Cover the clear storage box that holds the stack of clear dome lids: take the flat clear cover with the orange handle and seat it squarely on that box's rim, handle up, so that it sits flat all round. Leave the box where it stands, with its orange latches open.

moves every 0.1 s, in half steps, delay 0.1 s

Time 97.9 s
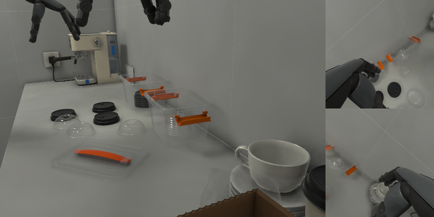C518 R482499362500600500592500539096t517487622i529606624m506607625r482607621e447497274 L420510455500600501408501461096t517513622i529394623m506393625r482393621e325516458

hold
Lm500502500
Lm500519499r501511502
Lm500544486r504542495
Li500501500m500554464r505562468
Lm500540458r503550450
Lm500517471r501522458
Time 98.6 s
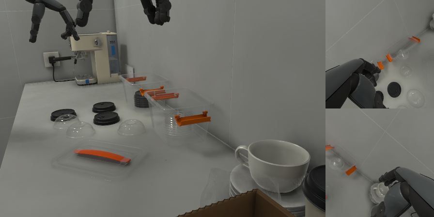C518 R482499362500600500592500539096t517487622i529606624m506607625r482607621e447497274 L420510455500600501408501461075t517513622i529395624m506447599r487450602e325516458

hold
Lm500501494r500501493
Li500501501m500500495r500499495
L505506493500496500500t500494502i499511502
L511514483500490500500t500489502i498516500
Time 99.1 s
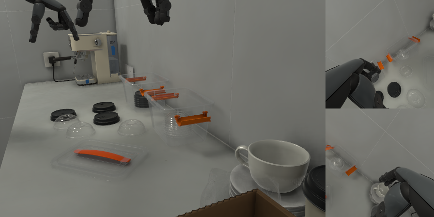C518 R482499362500600500592500539096t517487622i529606624m506607625r482607621e447497274 L420510455500600501408501461070t517513622i529396624m506456576r487460568e326516458

L521526471500482500500t500488501i499513498
L532542457500474500500t500489499i499510492
L540550447500470500500t500490494i499511486
L541552442500468500500t500488486i499511487
L541554442500466500500t500489486i499508493
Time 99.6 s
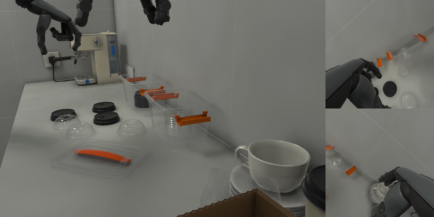C518 R482499362500600500592500539096t517487622i529606624m506607625r482607621e447497274 L428520444500600500419500442038t517493620i527421613m506456575r487460567e334516459

L543556442500466500500t500490490i500503498
L543554442500466500500t500497496i500502500e573510487
L541554442500466500500t500497499e569488490
L539556443500466500500t500498499i500502499e571476487
L541558442500466500500t500498500i500500499e574476483
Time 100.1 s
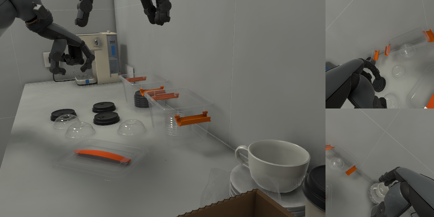C518 R482499362500600500592500539096t517487622i529606624m506607625r482607621e447497274 L440536428500600501442500418024t517482608i526427609m506456575r487460567e355515455

L540562445500468500500e575478476
L538568447498468500500i500499500e572482471
L535572452498470498500e567482468
L530574457500474498500e561480467
L525576464500478500500e555474468
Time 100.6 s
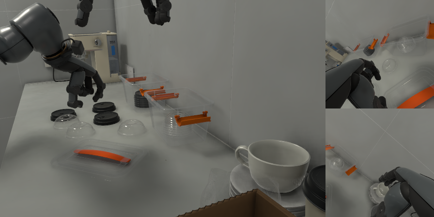C518 R482500362500600500592500539096t517487622i529606624m506607625r482607621e447497274 L451554414500600500470500405023t517481608i526426608m506456575r487460567e374510447

L521578471500482500500e544492468
L516568478500486498500e529518472
L511554483498492498500e516526478
L504534491498496500500
L499514496500498500500
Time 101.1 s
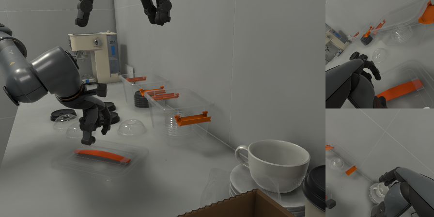C518 R482499362500600500592500539096t517487622i529606624m506607625r482607621e447497274 L456572407500600500483500401023t517481608i526426609m506456575r487460567e382512440

hold
hold
L500502500
L500520502
L500536502
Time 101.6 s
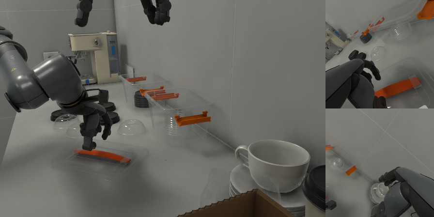C518 R482499362500600500592500539096t517487622i529606624m506607625r482607621e447497274 L456574407500600500483500401023t517481608i526426609m506456575r487460567e382513439

L500540502
L500532500
L500524500
L500518500
hold
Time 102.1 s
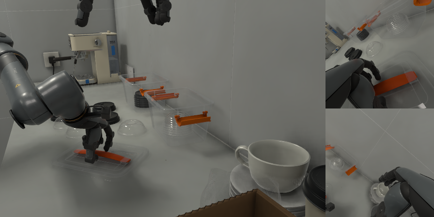C518 R482499362500600500592500539096t517487622i529606624m506607625r482607621e447497274 L456583407500600500483500401023t517481607i526426608m506456575r487460567e382517438

Li500500501
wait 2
L500502500t500498500i500502501
L500498500t500495500i499504501
hold
Li499505500
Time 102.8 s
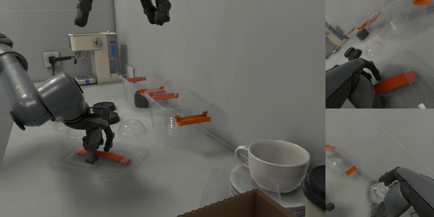C518 R482500362500600500592500539096t517487622i529606624m506607625r482607621e447497274 L456582407500600500483500401018t517478607i526429609m506456575r487460567e382517438

Li499505500
Lt500499500i499505500
Lt500498500i499505500
Lt500497500i499505500
Lt500501500i500501500
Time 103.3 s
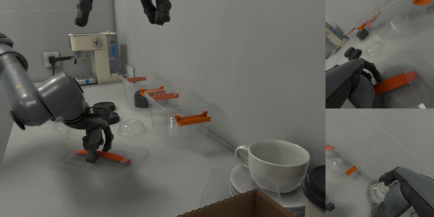C518 R482499362500600500592500539096t517487622i529606624m506607625r482607621e447497274 L456582407500600500483500401012t517475608i525436609m506456575r487460567e382517438

Lt501498499i500502498m500500499r500500499
Lt501497499i500503498m500500497r500500497
Lt501495499
L500498500i500504499m500500497r500500497
L498488500t500497499m500500497r500500497
L498476500m500500497r500500497
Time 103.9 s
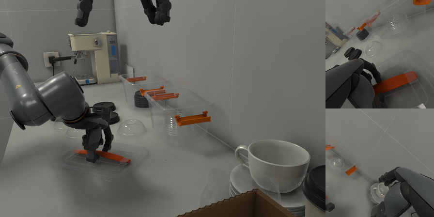C518 R482499362500600500592500539096t517487622i529606624m506607625r482607621e447497274 L456581407500600500483500401011t517473608i525436609m506456571r487460563e382516438

L500468500m500500497r500500497e501480506
L502460500
L502444502500502500500m500500497r500499498
L505430503500504500500
L510420508500510500500e501448514
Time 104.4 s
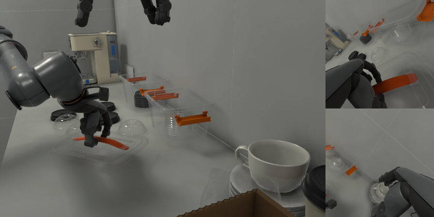C518 R482499362500600500592500539096t517487622i529606624m506607625r482607621e447497274 L456568408500600500482500402010t517473608i525436609m506456566r487459559e382510441

L517414513500516500500e501424516
L522412516500520500500e495434515
L526414519500522500500m500499499r500499499e492450512
L537424529500528500500
L547436539500532500500
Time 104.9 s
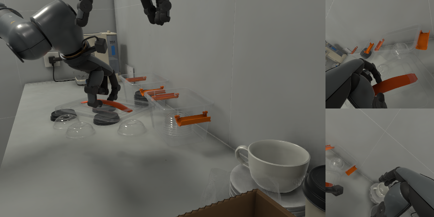C518 R482499362500600500592500539096t517487622i529606624m506607625r482607621e447497274 L463545413500600500462500407011t517473608i525436609m506455565r487458558e380494444

L556458545500532500500
L564478550498534500500
L566492554500534500500
L569502555500534498500
L569506555500536498500
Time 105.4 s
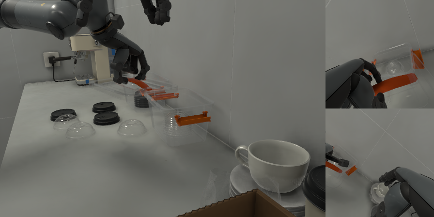C518 R482499362500600500592500539096t517487622i529606624m506607625r482607621e447497274 L481539427499600500435499424011t517473608i525436609m506455565r487458558e380492445

L569506557500534498500
L566510554500530498500
L565516546500524498500
L559520537499516496500
L551522528502508498500
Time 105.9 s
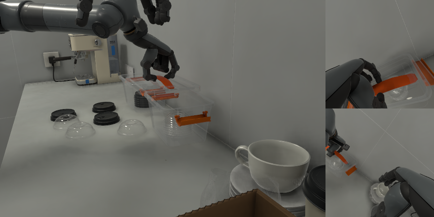C518 R482499362500600500592500539096t517487622i529606624m506607625r482607621e447497274 L499542440499600499417499444011t517473608i525436609m506455565r487458558e387495438

L539522520502502498500
L529520512
L516512507
L504504501
hold
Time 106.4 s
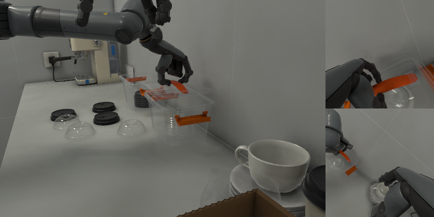C518 R482500362500600500592500539096t517487622i529606624m506607625r482607621e447497274 L505546444500600500417500444011t517473608i525436609m506455565r487458558e393498430

hold
L502508500502500498500
L506514501504502497500
L506516501
L504514501
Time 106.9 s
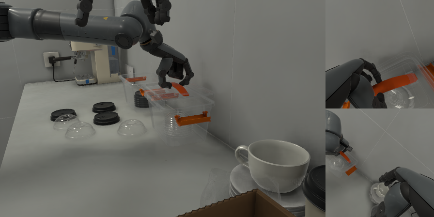C518 R482499362500600500592500539096t517487622i529606624m506607625r482607621e447497274 L506548444501600502416502445011t517473608i525436609m506455565r487458558e394499430

L502514500
L500512500
L500512500
L500512500
L500514500
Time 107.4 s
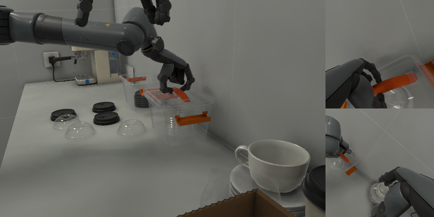C518 R482499362500600500592500539096t517487622i529606624m506607625r482607621e447497274 L507552444501600502416502445011t517473608i525436609m506455565r487458558e394501429

L500514500
L498512500
L498510500e500500500
Le498498500
hold
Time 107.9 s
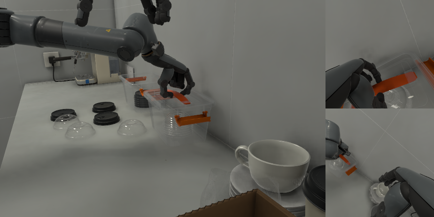C518 R482499362500600500592500539096t517487622i529606624m506607625r482607621e447497274 L507555444502600502416502445011t517473607i525436609m506455565r487458558e394502428

L500504500
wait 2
L500500500
L500494500
L498488500
L498486500
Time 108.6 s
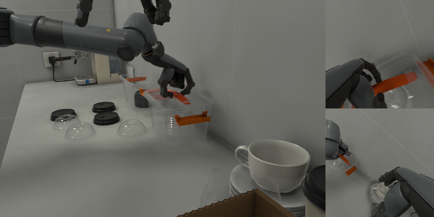C518 R482500362500600500592500539096t517487622i529606624m506607625r482607621e447497274 L507554444501600502416502445011t517473608i525436609m506455565r487458558e394501429

L498490500
hold
hold
hold
L500502500t501499500i500503499
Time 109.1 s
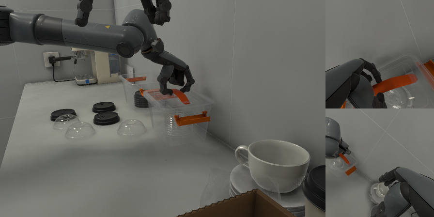C518 R482499362500600500592500539096t517487622i529606624m506607625r482607621e447497274 L506552444501600502416502445011t517473608i525436609m506455565r487458558e394501429

L500504500t500499500i500501500
Lt500501500i500499500
Lt500502500i500498500
L500500500t500503499i500498499
L500496500t500503499i500497499
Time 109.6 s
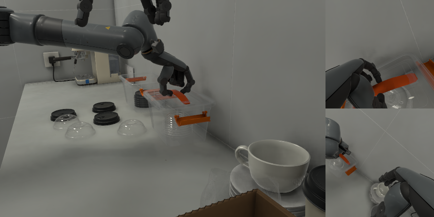C518 R482499362500600500592500539096t517487622i529606624m506607625r482607621e447497274 L507553444501600502416502445013t517475608i526434610m506455565r487458558e394501429

L500482498t500508501i501491500m500501504r500501503
L498464498t500512504i501487502m500501506r500501505
L491446498t500515511i501484510m500501507r500502506
L482436493t500515514i501485515m500500505r500501505e485462528
L465432489t500513510i501487511m500500503e470462543
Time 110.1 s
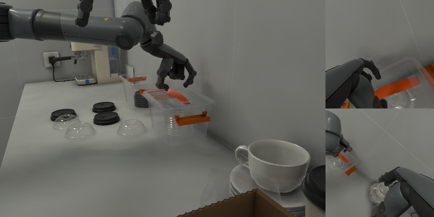C518 R482500362500600500592500539096t517487622i529606624m506607625r482607621e447497274 L506544444502600502416502445037t517490616i527417617m506456572r487460564e392496433

L452432485m500500502r500500502e459466547
L448434484i500497501
L447440482t500501501r500500501
L458450486
L473466489t500501500
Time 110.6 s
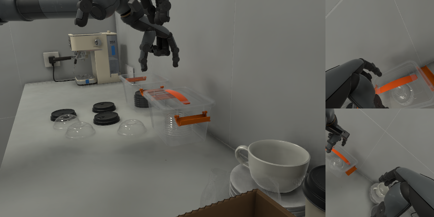C518 R482499362500600500592500539096t517487622i529606624m506607625r482607621e447497274 L493526440502600502416503445053t516501624i528406625m506456574r487460566e381488444

L487484495
L497496496
L500500500
hold
hold
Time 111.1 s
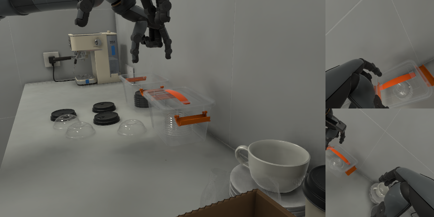C518 R482499362500600500592500539096t517487622i529606624m506607625r482607621e447497274 L490523439501600502416502445054t516502623i528406625m506456574r487460567e380487445

hold
hold
hold
hold
hold
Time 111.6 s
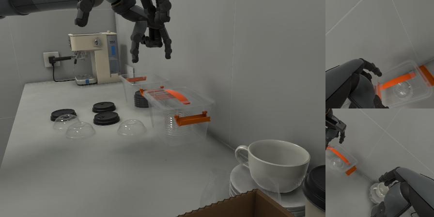C518 R482499362500600500592500539096t517487622i529606624m506607625r482607621e447497274 L490523439501600502416502445054t516502623i528406625m506456574r487460567e380487445

hold
hold
hold
hold
hold
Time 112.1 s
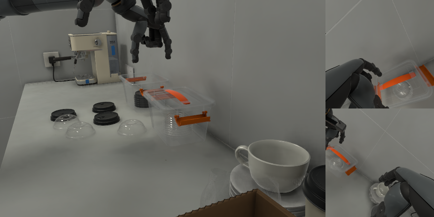C518 R482499362500600500592500539096t517487622i529606624m506607625r482607621e447497274 L490523439501600502416502445054t516502623i528406625m506456574r487460567e380487445

done
